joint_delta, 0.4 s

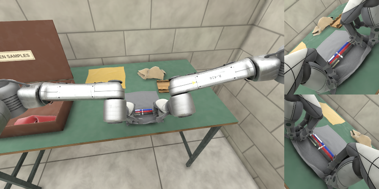R joints 81 61 -93 126 -139 60 -96, 511 -141 837, 1 0 -100, 96 28 1, 0, tips 17 40 135, 26 58 136, 7 56 136, -11 44 71. L joints 72 39 -75 118 -140 80 -100, 511 3 837, 1 0 -100, -96 28 -1, 0, tips 17 -43 135, 25 -57 136, 7 -57 136, -11 -57 132. Torso joints 667. Base. Camera 134 -10 1371, 72 -9 -69, -12 -99 0

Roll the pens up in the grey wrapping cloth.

R499498500495499497499499t501510498i499492499m500492498r500500499 L499499499496498496499500t503480493i498513496m500509498r500505500 B500500500
